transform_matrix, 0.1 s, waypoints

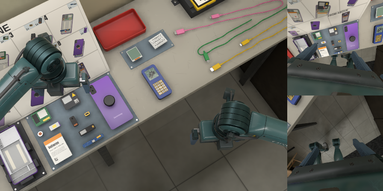R 373 -186 129, 0 0 -100, 0 -100 0, 110. L 517 208 190, 0 0 -100, 0 -100 0, 110. Base. Camera 187 20 1059, 33 -2 -94, -6 -100 0
right matrix: 1.000 0.000 0.000 0.373 0.000 -1.000 0.000 -0.186 0.000 0.000 -1.000 0.129; gripper: 0.110
left matrix: 1.000 0.001 0.001 0.517 0.001 -1.000 -0.001 0.208 0.001 0.001 -1.000 0.190; gripper: 0.110
base: 0.000 0.000 0.000

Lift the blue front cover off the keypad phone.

left matrix: 1.000 0.001 0.000 0.517 0.001 -1.000 0.000 0.208 0.000 0.000 -1.000 0.189
base: 0.031 -0.049 0.101
